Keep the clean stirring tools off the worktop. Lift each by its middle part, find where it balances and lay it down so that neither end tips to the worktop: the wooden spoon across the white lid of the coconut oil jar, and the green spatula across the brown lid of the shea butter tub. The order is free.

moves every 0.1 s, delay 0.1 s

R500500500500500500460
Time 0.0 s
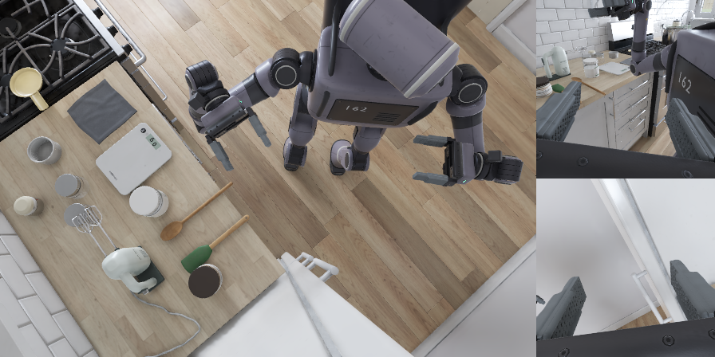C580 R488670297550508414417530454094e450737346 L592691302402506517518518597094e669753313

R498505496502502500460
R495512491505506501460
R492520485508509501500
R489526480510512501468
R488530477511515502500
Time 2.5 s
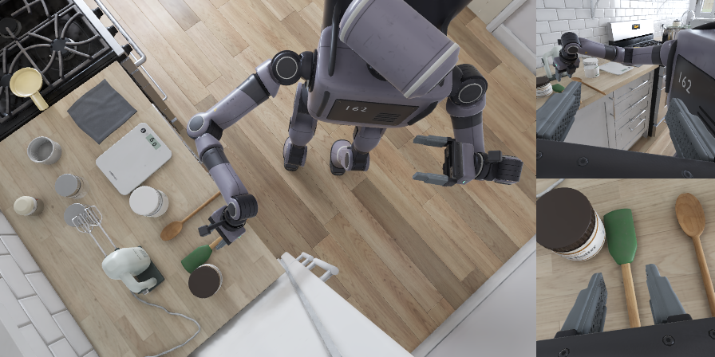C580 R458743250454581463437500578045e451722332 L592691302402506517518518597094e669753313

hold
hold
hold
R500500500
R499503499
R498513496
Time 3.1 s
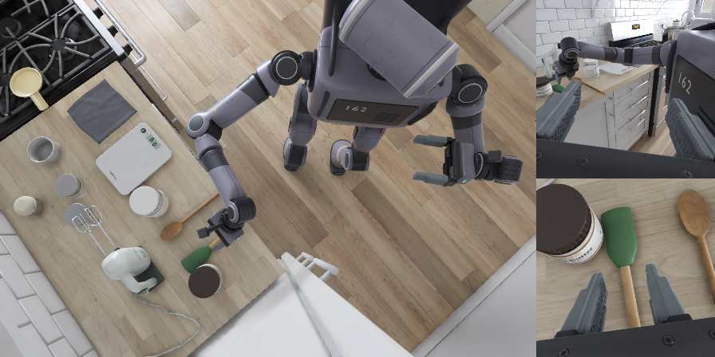C580 R457746250454581463437500578045e451722332 L592691302402506517518518597094e669753313

R496524493500499500500
R494531491
R494532492500499500500
R495527494
R497519497
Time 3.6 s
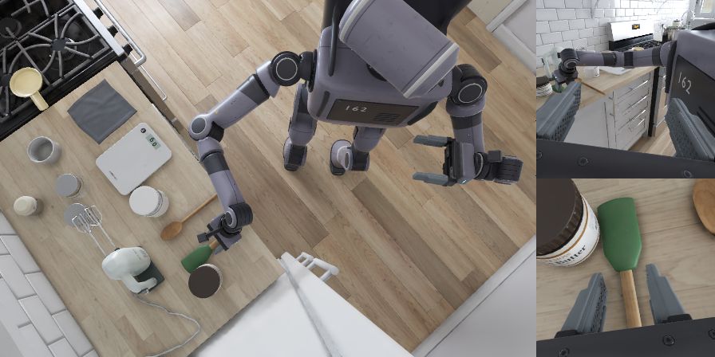C580 R455759246455581463437500577045e452726333 L592691302402506517518518597094e669753313

R498509498
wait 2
R500500500500500500460
R500500500500500500460
R500500500500500500460
hold
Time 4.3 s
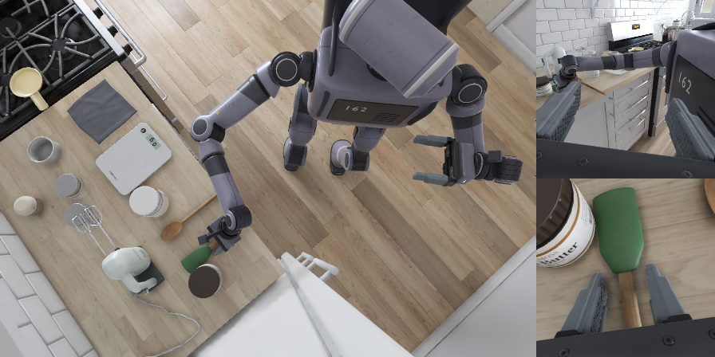C580 R454763245455581463436500577045e453728333 L592691302402506517518518597094e669753313

hold
R500500500500500500473
hold
hold
R499490501
R498478503
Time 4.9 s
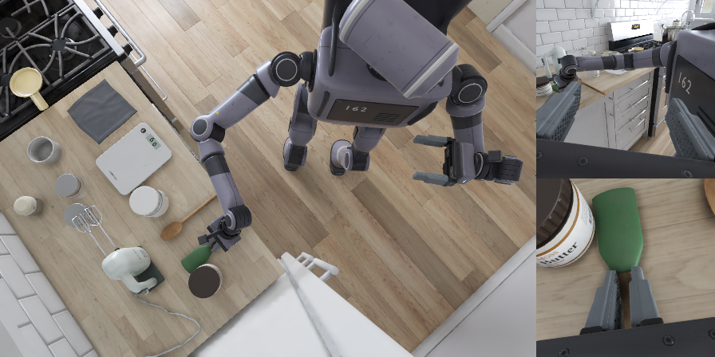C580 R454764245455581463436500577015e453728333 L592691302402506517518518597094e669753313

R496465505
R495457506
R495453502500498500500
R497454496500495500500
R499466479500493500500
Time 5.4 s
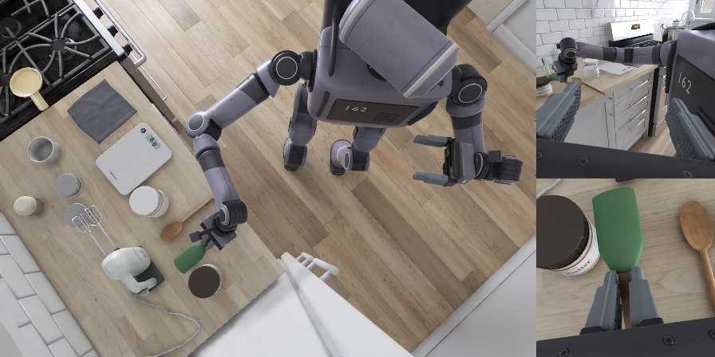C580 R452745247455581462435500576015e450721332 L592691302402506517518518597094e669753313

R502480463500492500500
R505494455500492500500
R506503457499492501500
R505506465499494501500
R503505476499496500500
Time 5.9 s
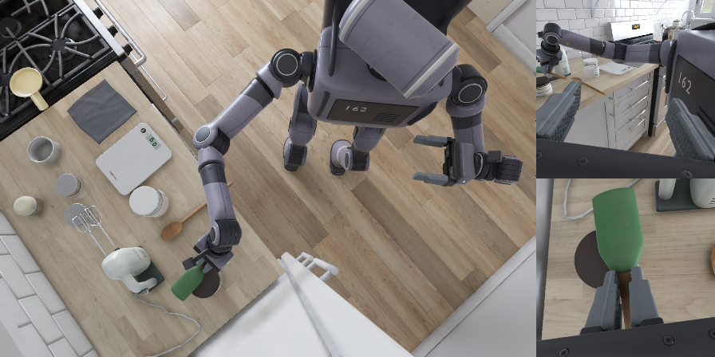C580 R453736229461581457425500566015e459716320 L592691302402506517518518597094e669753313

R502502487499497500500
hold
hold
hold
R499511497
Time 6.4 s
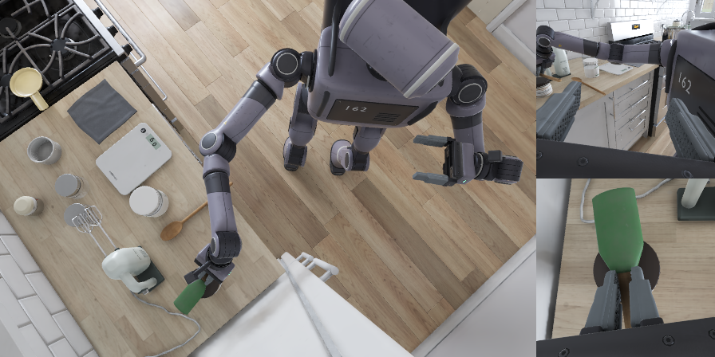C580 R454737223463581454422500563015e463715316 L592691302402506517518518597094e669753313

R498520495
R498520496
R499513498
R500507500
hold
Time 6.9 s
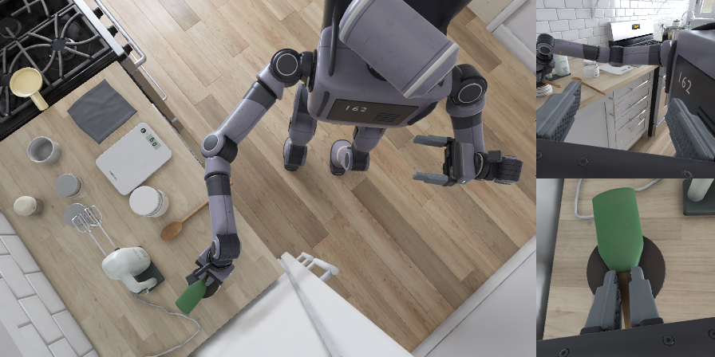C580 R453744221463581454422500563015e463718316 L592691302402506517518518597094e669753313

hold
R500501500501500500519
hold
R500501500500500500500
hold
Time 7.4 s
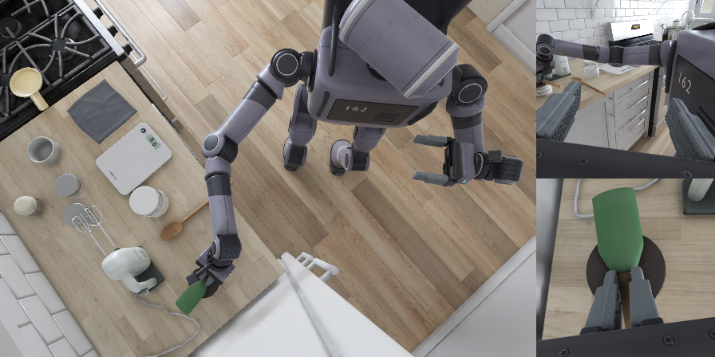C580 R453744221463581455422500563015e463718316 L592691302402506517518518597094e669753313

hold
hold
hold
hold
R501491503500500500506
R501480509
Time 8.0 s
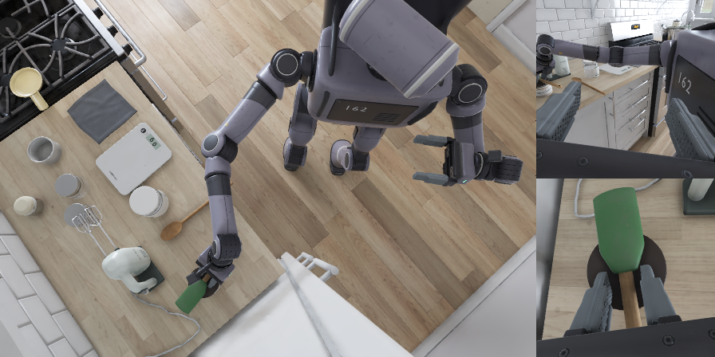C580 R453744221463581454422500563034e463718316 L592691302402506517518518597094e669753313

R499474523
R496478538
R492487547
R490495551501502499500
R489500554501505499500
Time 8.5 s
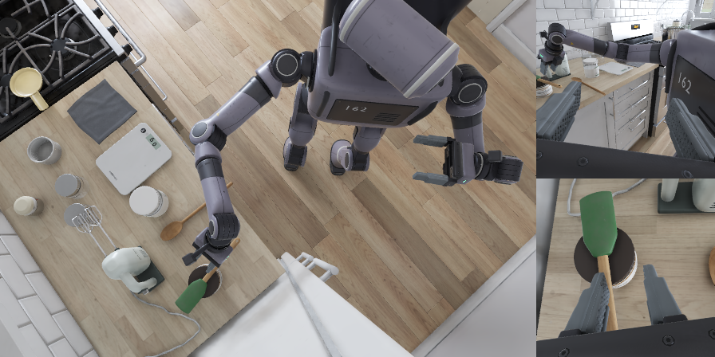C580 R452734236463581454422500563040e453717326 L592691302402506517518518597094e669753313

R489501555501507499500
R488503555502507499500
R487507553502508498500
R485515546501508498500
R484523537501508499500
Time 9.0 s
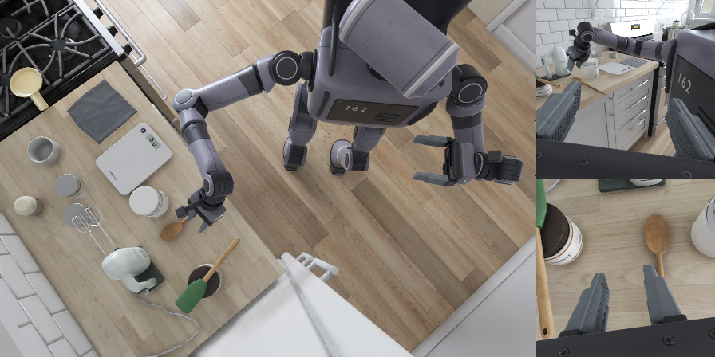C580 R446735265459582460430500571040e441715350 L592691302402506517518518597094e669753313

R486525520502506499500
R490522504501504499500
R495514499
hold
hold
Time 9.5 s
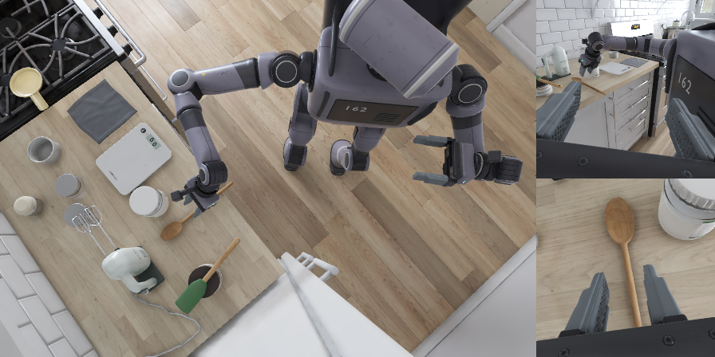C580 R440746275457583465437500578040e438712361 L592691302402506517518518597094e669753313

hold
hold
hold
R496511496
R492523492
R490532491501499500500
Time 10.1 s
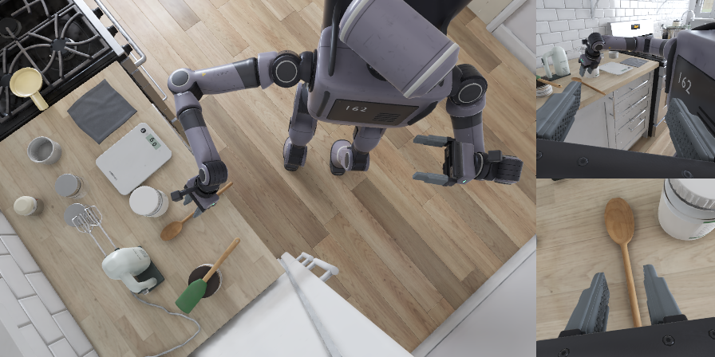C580 R439748274457583465437500578040e438712361 L592691302402506517518518597094e669753313

R490534491
R493528494500499500500
R495519497
R498509498
hold
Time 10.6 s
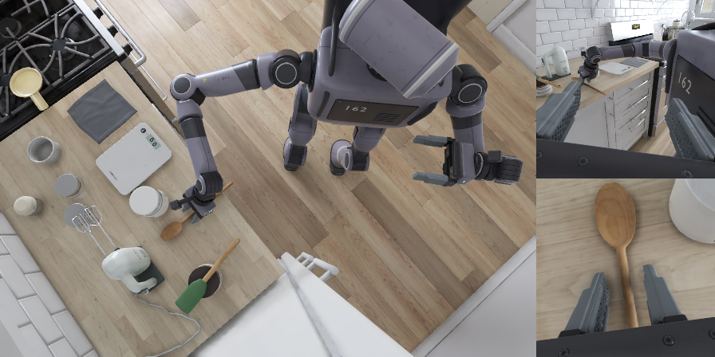C580 R435763270457583465436500577040e439716360 L592691302402506517518518597094e669753313

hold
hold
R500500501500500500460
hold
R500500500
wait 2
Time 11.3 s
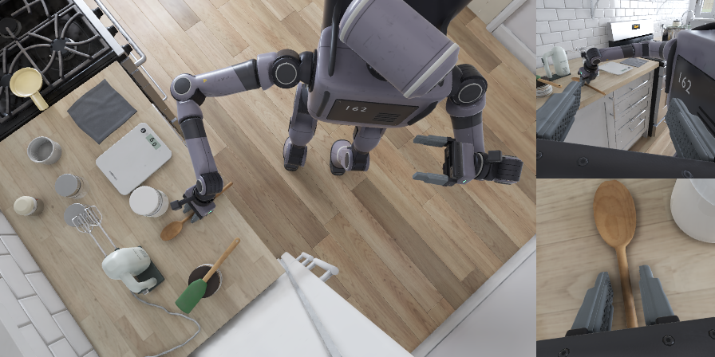C580 R435764270457583465436500577016e439717360 L592691302402506517518518597094e669753313

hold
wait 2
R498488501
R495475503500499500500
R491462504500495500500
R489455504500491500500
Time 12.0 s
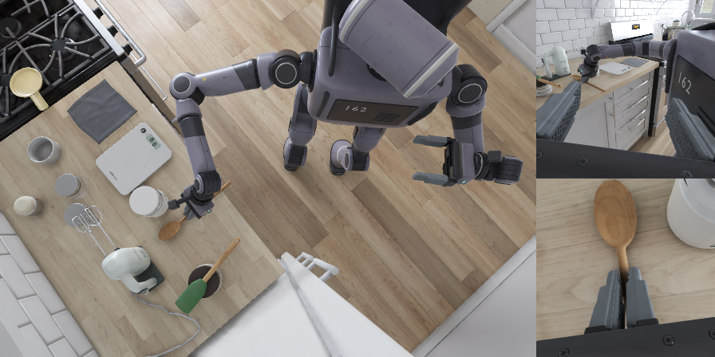C580 R434759271458583464436500577010e439715361 L592691302402506517518518597094e669753313

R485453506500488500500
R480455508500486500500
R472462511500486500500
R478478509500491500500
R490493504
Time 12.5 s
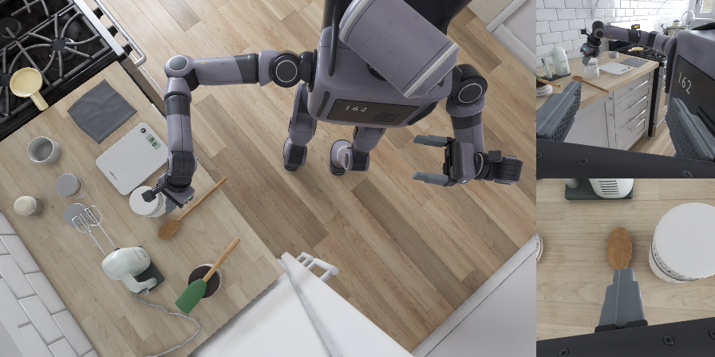C580 R424735274466583456420500561000e437705369 L592691302402506517518518597094e669753313

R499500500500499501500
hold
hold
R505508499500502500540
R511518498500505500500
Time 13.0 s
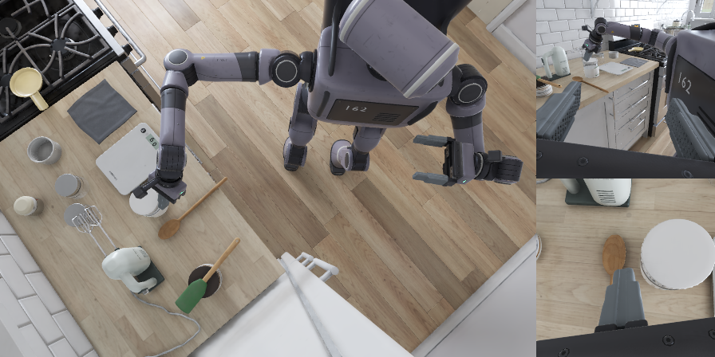C580 R422733276467583455418500558000e437704371 L592691302402506517518518597094e669753313

R516527497500508500500
R520533496500510500500
R519538496500510500500
R515540496500509500500
R509536496499506500500
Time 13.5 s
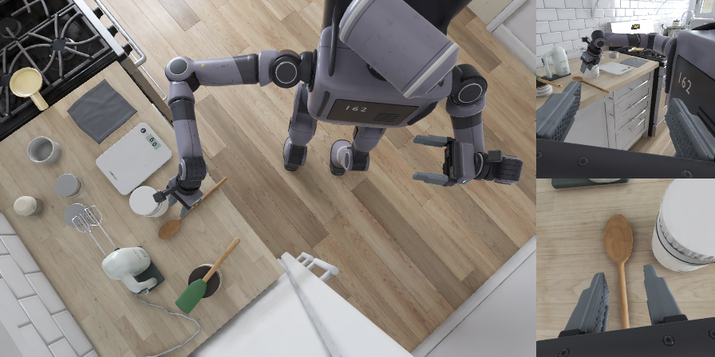C580 R430748274461583460428499569040e438708367 L592691302402506517518518597094e669753313

R503530497
R500523498
R499516499
R499508499
hold
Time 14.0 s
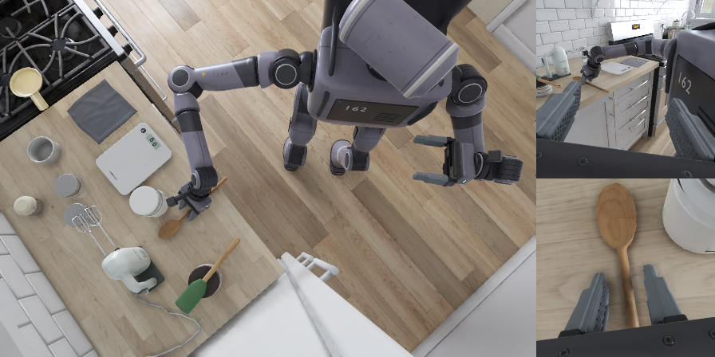C580 R432763273459583461432500573040e438713364 L592691302402506517518518597094e669753313

hold
R500500500500500500460
hold
hold
hold
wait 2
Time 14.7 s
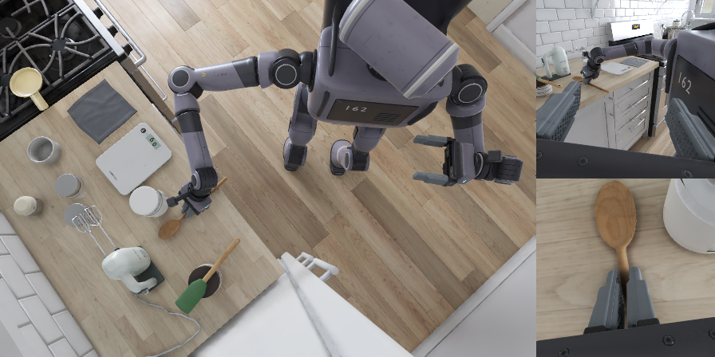C580 R432764272459583461432500573010e438714364 L592691302402506517518518597094e669753313

hold
hold
R499487501
R498474501
R497460501
R496453502500498500500
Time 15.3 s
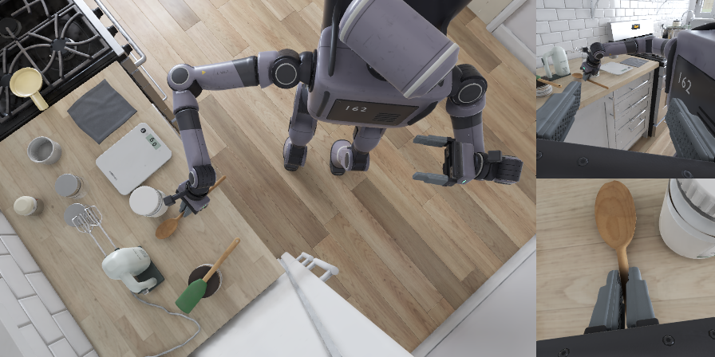C580 R431756273459583461431500573010e438712365 L592691302402506517518518597094e669753313

R492449503500493500500
R487451505500488500500
R475459509501485500500
R464470513500484500500
R458484515500485500500
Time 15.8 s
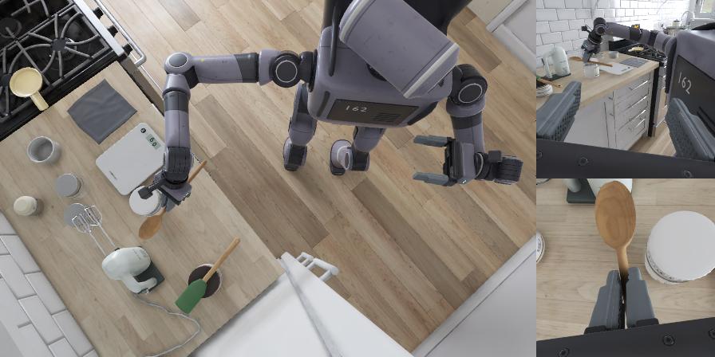C580 R423732276467583455419500558010e437705370 L592691302402506517518518597094e669753313

R457494516500486500500
R464500514500489501500
R474500510499492501500
R487500505
hold
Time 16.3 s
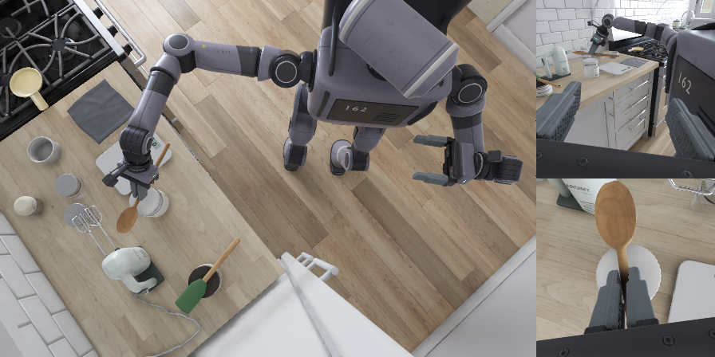C580 R405729283478583448409500540010e438697379 L592691302402506517518518597094e669753313

hold
R500500500
R500501500
R500507497501499500500
R500513494
R500515493500500500500
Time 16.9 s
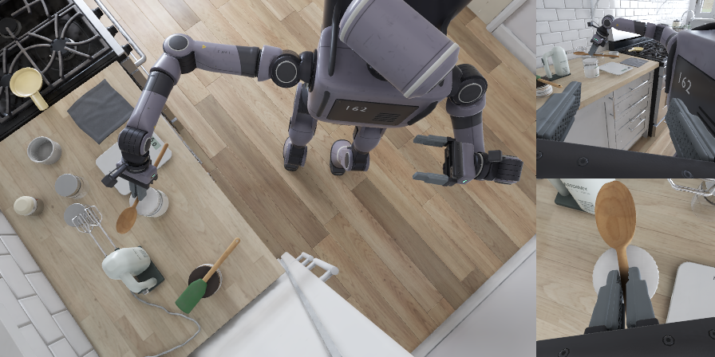C580 R404731282478583449408500540010e438698379 L592691302402506517518518597094e669753313

R500513495
R500510498
R500508499
R500505499
hold
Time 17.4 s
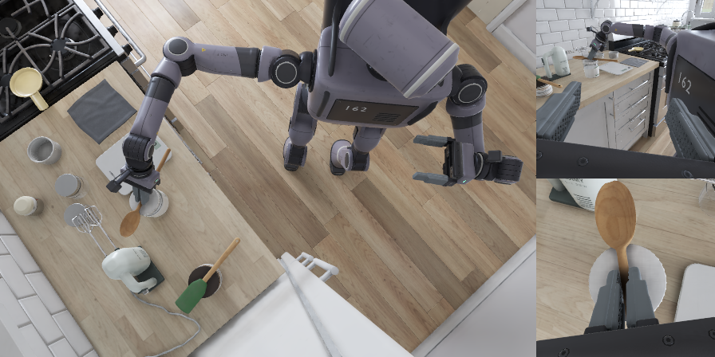C580 R404737280478583449408500540010e438699377 L592691302402506517518518597094e669753313

hold
R500501500500500500520
hold
hold
hold
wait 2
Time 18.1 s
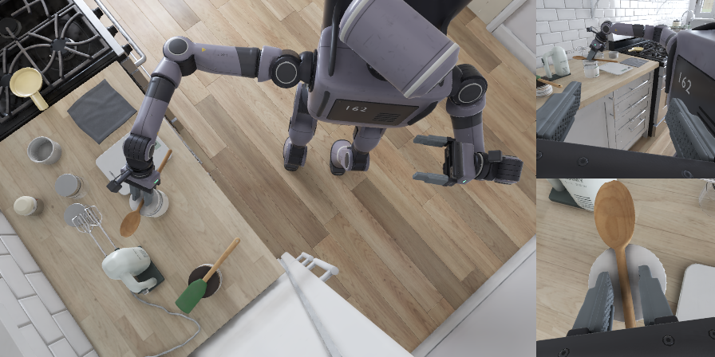C580 R404737280478583448408500540030e438699377 L592691302402506517518518597094e669753313

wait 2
R501490502
R503478505
R510467511500500500500
R518464517e502490514
R528469523
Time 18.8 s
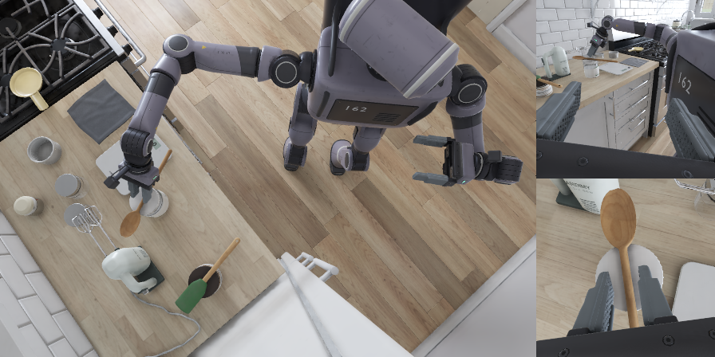C580 R406729282478583449408500540030e438697379 L592691302402506517518518597094e669753313

R535476528
R538483530
R536486528
R529491521
R521495515
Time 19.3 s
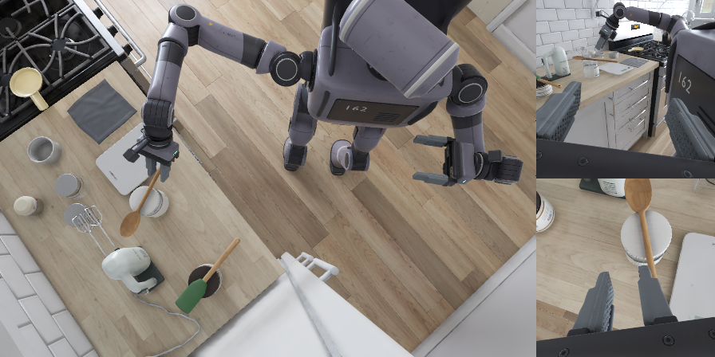C580 R424717296477583449408499540030e443687395 L592691302402506517518518597094e669753313

R511498508
hold
hold
hold
hold
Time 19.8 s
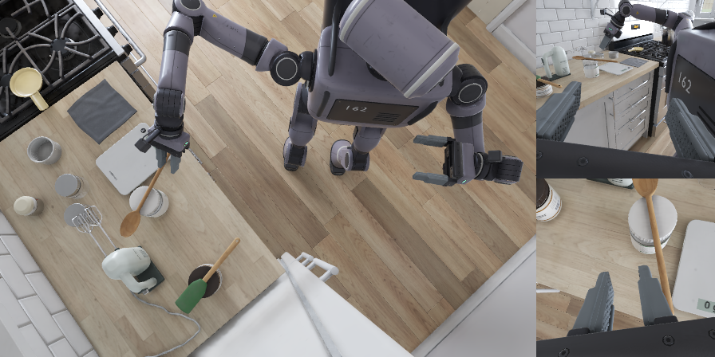C580 R429715301477583449408500540030e445685400 L592691302402506517518518597094e669753313

hold
hold
hold
hold
hold
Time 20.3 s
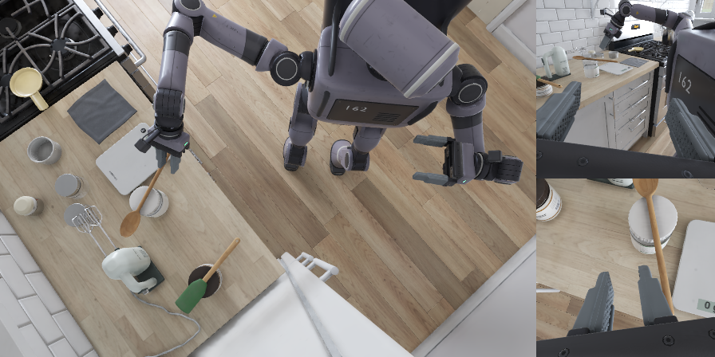C580 R429715301477583449408500540030e445686400 L592691302402506517518518597094e669753313

hold
hold
hold
hold
hold
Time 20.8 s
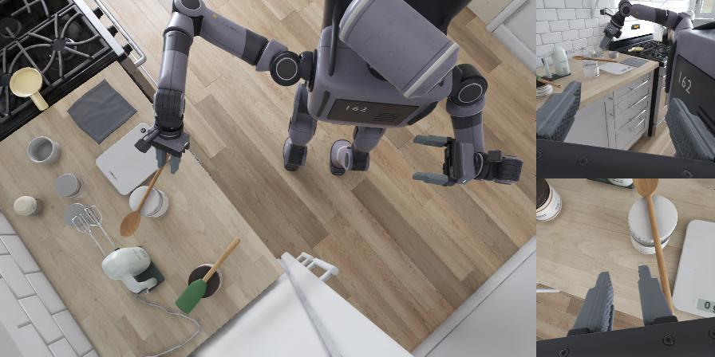C580 R429715301477583449408500540030e445686400 L592691302402506517518518597094e669753313

done
